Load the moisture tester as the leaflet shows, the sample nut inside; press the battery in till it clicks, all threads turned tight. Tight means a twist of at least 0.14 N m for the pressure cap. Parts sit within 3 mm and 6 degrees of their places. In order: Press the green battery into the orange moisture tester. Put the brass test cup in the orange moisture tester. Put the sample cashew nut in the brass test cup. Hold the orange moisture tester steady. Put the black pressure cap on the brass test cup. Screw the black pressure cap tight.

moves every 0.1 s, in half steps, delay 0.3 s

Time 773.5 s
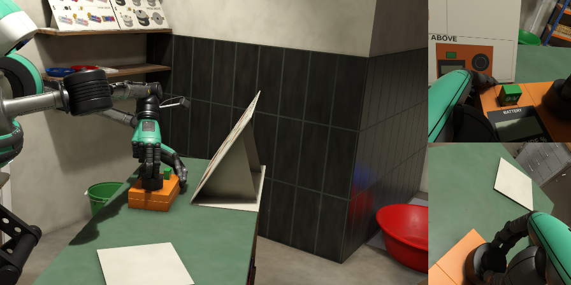C516 R465619593500600499513499401030t516523625i524568626m506568626r490543556l478541551e434559540 L469634618491564424401502513096t516515621i521393624m504395626r488395622l472402606e375594697

R497500501500406500500t499494500i500506500m500507500l501498505
R498498499500398500500t499496500r500498507l500499504
R498498499502396501500t499500500
R496500499501394503500r500501503l500500502e499484405
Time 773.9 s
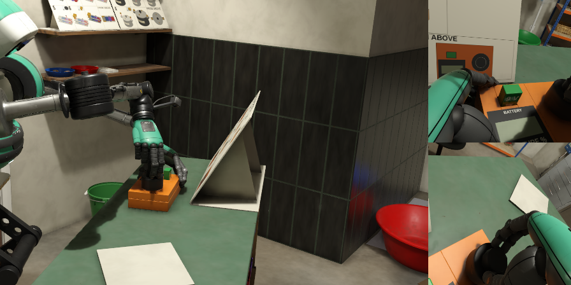C516 R466619593500600499546499411037t516520625i524572626m506572626r490542557l478541552e436560534 L470634618491564424401502513096t516515621i521393624m504395626r488395623l472402606e375594697

R496498499502394501500r500500502
R498498499502396501500r500500502e489498406
R498500499502396501500l500500502
R498500499502396501500r500500502
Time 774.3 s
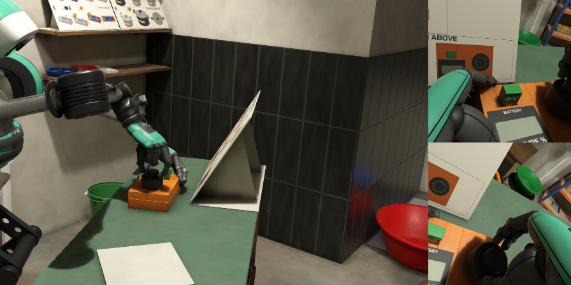C516 R465619593500600499595500470045t515517625i524576626m506577626r490541563l478540556e437555516 L469634618491564424401502513096t516515621i521393624m504395626r488395623l472402606e375594697

R498500499502396501500r500499501e484522428
R501498498502404501500l501500501
R503498499502412501500
R502500501503416502500
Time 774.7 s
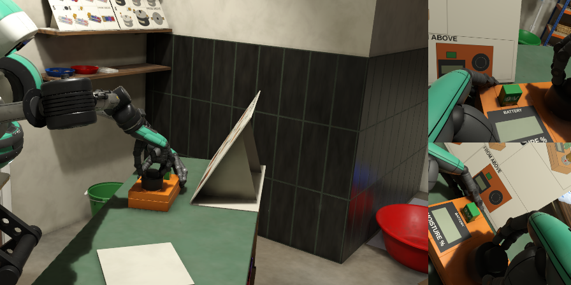C516 R465619593500600499588500547044t515517625i524576626m506577626r490541565l478540558e435557497 L469634618491564424401502513096t516515621i522393624m504395626r488395623l472402606e375594697

R502498501503418502500l500499501
R503498499501416503500e513564516
R501500498499408502500
R500502500501400503500
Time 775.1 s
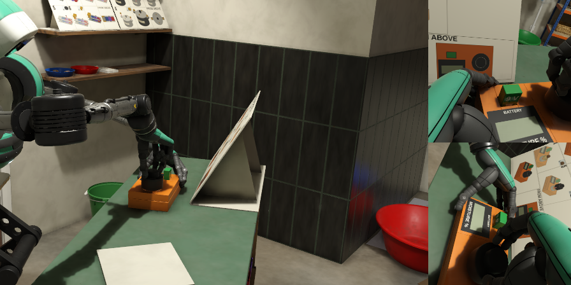C516 R465619593501600499537501593044t515517625i524576626m506577626r490540566l479540559e433563490 L469634618491564424401502513096t516515621i522393624m504395626r488395623l472402606e375594697

R501500503501394503500
R499500502499394502500e519510600
R499500502499394502500e511488607
R500498500498394499500
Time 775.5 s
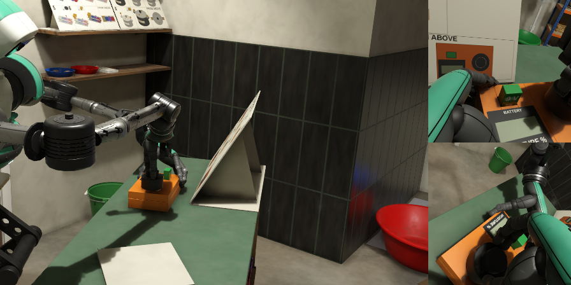C516 R465619593501600499469501595044t515517625i524576626m506577625r490540566l478539560e437575497 L469634618491564424401502513096t516515621i521393624m504395626r488395623l472402606e375594697

R500498500498394499500
R500498500497398501500e485478614
R497498501497416501500e484470594
R498496499496440499500e483466564
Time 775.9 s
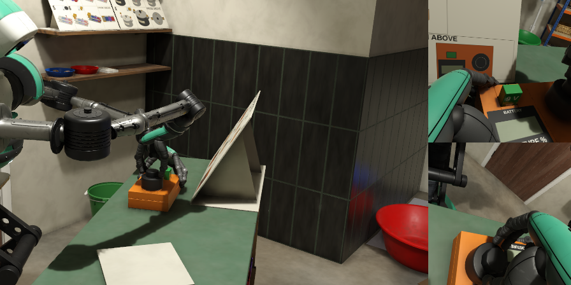C516 R465619593501600500410501544044t515517625i524576626m506577626r490540566l478539560e440576519 L469634618491564424401502513096t516515621i522393624m504395626r488395623l472402606e375594697

R499498497497468498500
hold
hold
hold
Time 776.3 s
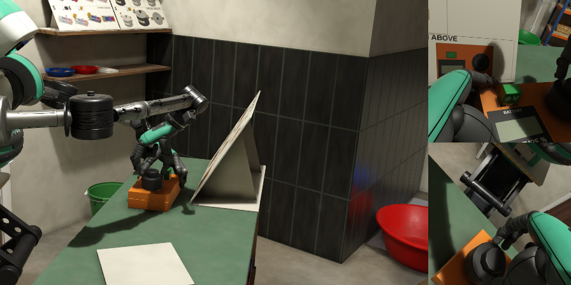C516 R465619593500600500402500482044t515517625i524576626m506577626r490540566l478539560e437570538 L469634618491564424401502513096t516515621i522393624m504395626r488395623l472402606e375594697

Rt500503500i500496500m500497500
Rt500505500i500494500m500495500
Rt500505500i500494500m500495500
Rt500505500i500494500m500495500
Rt500504500i500494500m500495500
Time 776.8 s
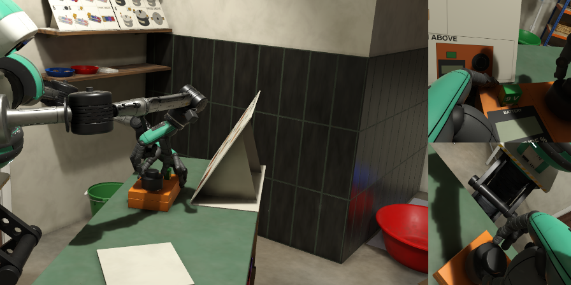C516 R465619593501600500402500478043t515518625i524576626m506576625r490540566l478539560e436570539 L469634618491564424401502513096t516515621i522393624m504395626r488395623l472402606e375594697

Rt500505500i500494500m500495500
Rt500500499i499499500m500495500
Rt500507499i499495499m500497499l501500499
R500500500t501518495i498490497m500493497r500501498l501501498
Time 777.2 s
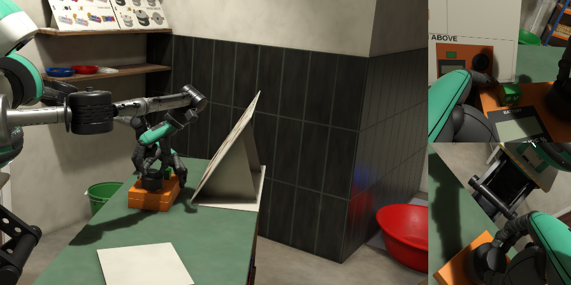C516 R465619593501600500402500478031t515523625i524569626m506570626r490540566l478539560e436570539 L469634618491564424401502513096t516515621i522393624m504395626r488395623l472402606e375594697

Rt502528491i498485495m500489494r500500497l501500497
R500500500500502500500t503529490i498484494m500487494r500500497l501500497
R499498502500520500500i498483495m499486495r500500497l501500497
R499498502500544500500r500500497e507496461
R498500499500572500500r500500497l500500498
R498500499501592498500m500487495r500500497l500500498
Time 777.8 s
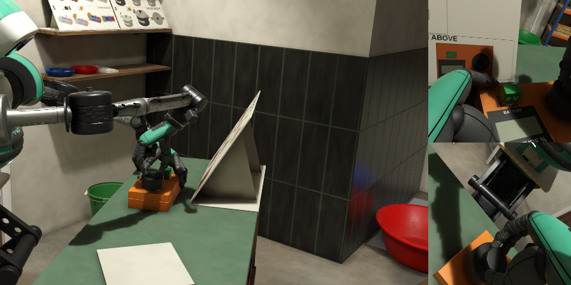C516 R465619593501600499402500479027t515525624i524567626m506568625r490540563l479539557e436570539 L469634618491564424401502513096t516515621i522393624m504395626r488395623l472402606e375594697

R498500499503602499500t502526492i497485496m500489496l500500498e512496387
R498500499503604499500t503529490i497484495m500487495r500501497l500501498
R498500499503604499500l500501498e491484389
R500500500503604499500
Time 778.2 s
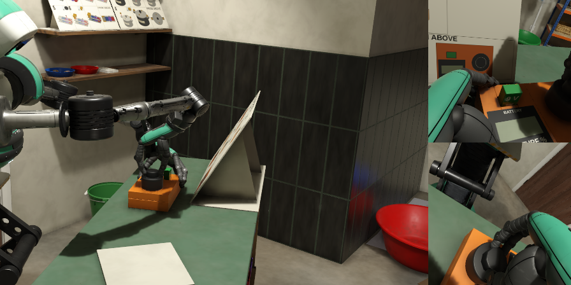C516 R465619593501600499404502528026t515525624i525567626m505567625r490540560l479539554e439570525 L469634618491564424401502513096t516515621i522393624m504395626r488395623l472402606e375594697

R499500502501604498500r499501499l500501499e477462417
R497500501501602498500
R497500501503592499500e473428462
R497500501503582499500r500502499l500501499e468404490
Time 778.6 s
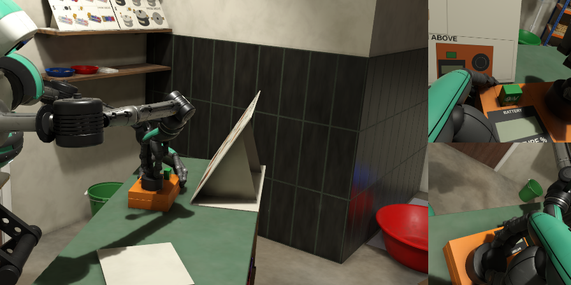C516 R466619593501600499452502588026t514525624i524566626m506567625r490541557l479540552e437566502 L469634618491564424401501513096t516515621i521393624m504395626r488395623l472402606e375593697

R497500501500578500500
R497500501500574500500
R498500499500570500500
R498500499498570499500t507529490e473434554
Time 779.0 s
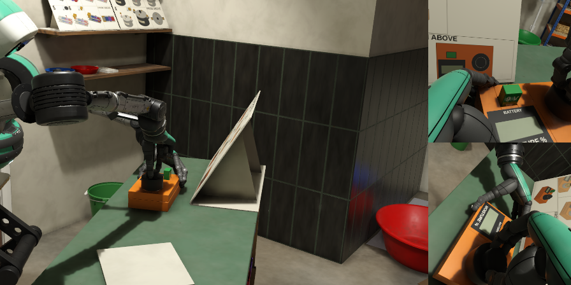C516 R465620593501600499521501598026t514525624i524566626m506567625r490542556l478541551e431551494 L469634618491564424401501513096t516515621i521393624m504395626r488395623l472402606e375594697

R498500499497574498500e496480538
R498500499497580498500e508500537
R500500500498588499500
R499500502498598499500e524524557
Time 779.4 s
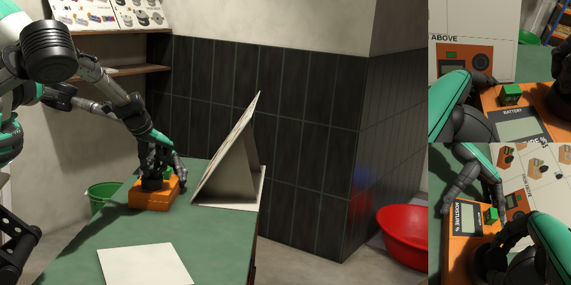C516 R465620593500600500568500573026t513526624i524566626m506568625r490543556l478542551e425532503 L469634618491564424401501513096t516515621i522393624m504395626r488395623l472402606e375594697

R500500500497602498500e538554558
R500500500498604499500
R500500500497604501500
R500500500496602499500
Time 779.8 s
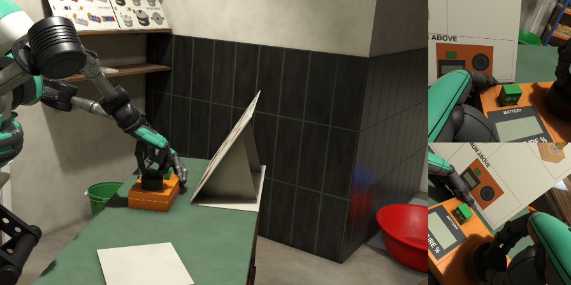C516 R466620593500600500599500516026t514526624i524567626m506568625r490543556l478542551e427534512 L469634618491564424401502513096t516515621i522393624m504395626r488395623l472402606e375594697

R500500500496586499500e506536565
R500500500498562499500e514548536
R500500500498550499500e519558522
R498500499497548501500e515560520
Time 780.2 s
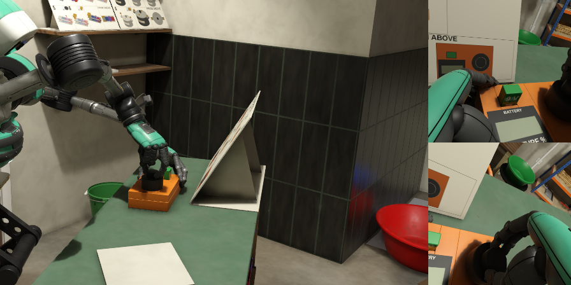C516 R465620593500600500582500442026t515525624i524567626m506567625r490543556l478542551e431542528 L469634618491564424401501513096t516515621i522393624m504395626r488395623l472402606e375594696

R498500499499546502500e514558519
R498500499500546500500t509528490i497483494e510556517
R498500499500548500500
R498500499499546502500t512528490e492506529
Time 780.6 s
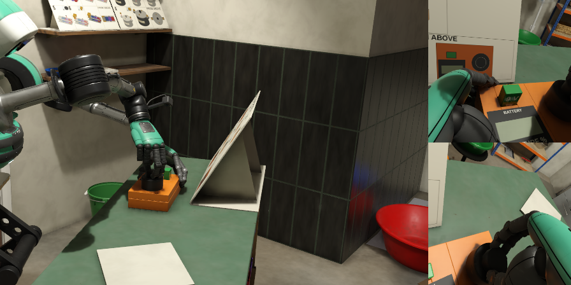C516 R466620593501600500551499414026t512526624i525566626m506568625r490543556l478542551e434553534 L469634618491564424401501513096t516515621i522393624m504395626r488395623l472402606e375594697

R498500499499532502500
hold
R496498499500504500500t516529490i496485495m499485494
hold
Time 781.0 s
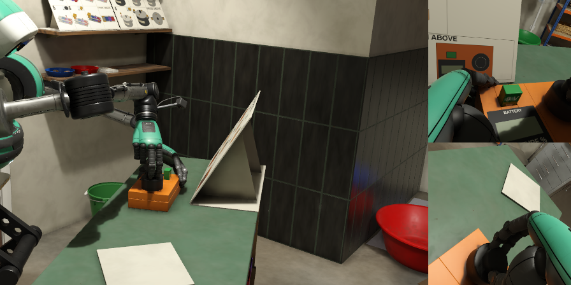C516 R466620593500600500519500402026t509526624i525565625m506568625r490543556l478542551e435560539 L470634618491564424401501513096t516515621i522393624m504395626r488395623l472402606e375594697

Rt515525492i496487496m499487495 Lt498486503i497519505m501511501r501506501
Rt507511498i498495498m500494498 Lt499494501i499508502m501504500r500503501
Rt500499500i500501500m501500500 Lt500501500i500501500m500499500r500499500l500499500
Rt500499500m500501500 L494504498t500501499i500499499m500499499r500499499
R498496499t500498500i500501500m500502500 L496502499t500502498i500499499m500499499r500499499l500498499
R498484499t500498500i500501500m500502500e496484499 L499490512t499502498i499499499m500499499r500499499l500498499
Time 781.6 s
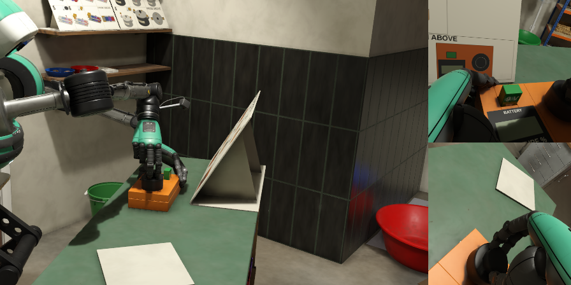C516 R466620593500600500514499401026t509526624i526565625m506568625r490543556l478542551e435560540 L469634618491564424401501513096t516516621i522392623m504395626r488395622l472402606e375594697

R498466499t501496500i500504500m500504500e492468502 L501476530t500504498i499496497m500496497r500496498l500496498
R495440494500494500500t504492500i499511500m500509500r500499502l500499501e490450493 L505456552t501510495i499489492m500491493r500489493l500489493
R489422485500488500500t505488501i498515500m500513500r500498506l501498505e486436478 L508444566t500513493i500487491m500487491r500488492l500484489
R481424470500478500500t504485501i498517500m500516500r500499505l500498504e487432459 L511436573t498509494m500487491l499484486
